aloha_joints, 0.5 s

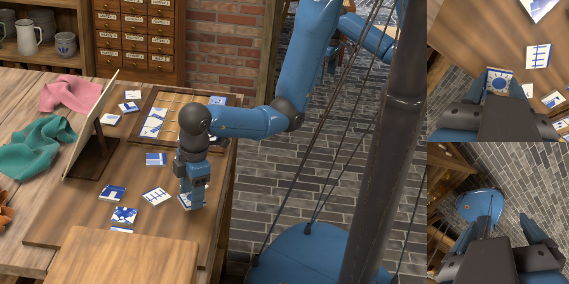R joints 6 -35 140 0 -106 -6, 220 -230 62, 0 0 -100, 0 -100 0, 94. L joints 74 6 107 0 -113 -14, 182 584 67, 0 0 -100, 87 -49 0, 54. Torso joints 741. Base. Camera -465 1496 983, 45 -70 -56, -82 -57 5
[1.297, 0.106, 1.874, -0.004, -1.977, -0.243, 0.57, 0.105, -0.604, 2.447, -0.001, -1.842, -0.107, 1.00, 0.741, 0.000, 0.000, 0.000]

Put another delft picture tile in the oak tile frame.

[0.933, -0.010, 2.010, 0.003, -2.002, -0.406, 0.47, 0.104, -0.604, 2.447, 0.000, -1.842, -0.106, 1.00, 0.741, 0.000, 0.000, 0.000]
